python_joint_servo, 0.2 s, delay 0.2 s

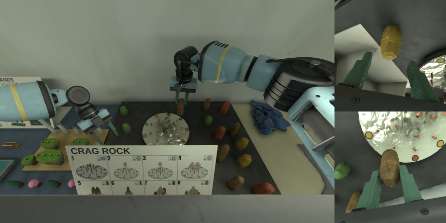R joints 110 12 -100 64 -81 84 -119, 572 -70 181, 1 0 -100, 16 99 0, 29. L joints 111 54 -117 98 123 -71 82, 408 255 109, -32 -38 -87, 78 -63 -1, 56. Torso joints 492. Base. Head 0 46. Camera 128 0 567, 70 0 -72, 0 -100 0
right.servo_j([1.915, 0.205, -1.753, 1.121, -1.413, 1.465, -2.079])
right.gripper.move(0.029)
left.servo_j([1.938, 0.942, -2.037, 1.708, 2.154, -1.235, 1.440])
left.gripper.move(0.056)
torso.move(0.492)
base.move(0.000, 0.000, 0.000)
head.move(-0.001, 0.801)

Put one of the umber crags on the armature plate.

right.servo_j([1.896, 0.034, -1.739, 0.982, -1.413, 1.472, -2.044])
right.gripper.move(0.000)
left.servo_j([1.938, 0.942, -2.037, 1.709, 2.153, -1.234, 1.441])
